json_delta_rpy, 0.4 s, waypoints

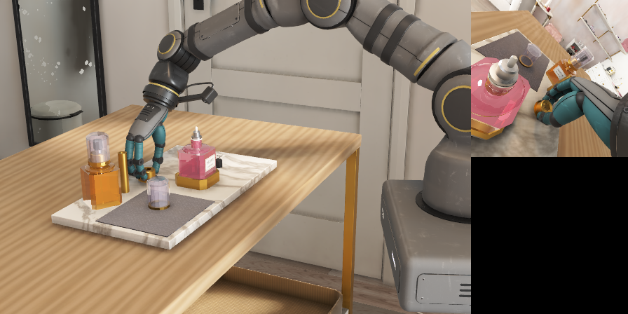R 574 -139 857, -1 0 -100, 56 83 0, 21, tips 13 22 104, 20 56 105, 6 56 105. Camera 304 1022 1298, 9 -94 -33, -100 -9 -2

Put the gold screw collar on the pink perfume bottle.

{"arm": {"position": {"x": -29.9, "y": -2.8, "z": 80.0}, "rotation": {"roll": 0.0, "pitch": -0.2, "yaw": 27.9}, "grip": 0.07, "thumb": {"thumb_x": 1.0, "thumb_y": 8.6, "thumb_z": -2.2}, "index": {"index_x": -0.2, "index_y": -4.0, "index_z": -1.0}, "middle": {"middle_x": -1.0, "middle_y": -5.2, "middle_z": -1.7}}}
